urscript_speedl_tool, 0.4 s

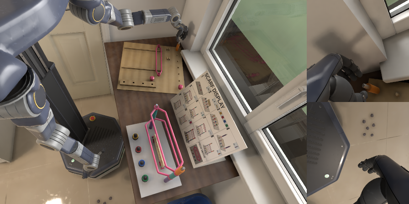R -311 1191 221, -76 58 29, 40 78 -48, 96, tips 15 -12 123, 21 106 124, 4 106 125, -13 107 122, -28 104 102. L 289 802 1027, 0 100 0, -81 0 -58, 31, tips 15 -24 124, 21 -70 126, 4 -70 125, -13 -70 122, -28 -72 109. Base. Camera 1656, 10 85 52, 99 -12 0

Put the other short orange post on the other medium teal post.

speedl(in_tool([0.000, 0.000, 0.000, 0.00, 0.00, 0.00]), a=5) # right
rq_move(0) # right
set_thumb([0.000, 0.000, 0.000]) # right
set_index([0.000, 0.000, 0.000]) # right
set_middle([0.000, 0.000, 0.000]) # right
set_ring([0.000, 0.000, 0.000]) # right
set_little([0.000, 0.000, 0.000]) # right
speedl(in_tool([-0.001, 0.000, 0.106, 0.00, 0.00, 0.00]), a=5) # left
rq_move(172) # left
set_thumb([0.000, 0.000, 0.000]) # left
set_index([0.000, 0.000, 0.000]) # left
set_middle([0.000, 0.000, 0.000]) # left
set_ring([0.000, 0.000, 0.000]) # left
set_little([0.000, 0.000, 0.000]) # left
set_base([0.000, 0.000, 0.000])
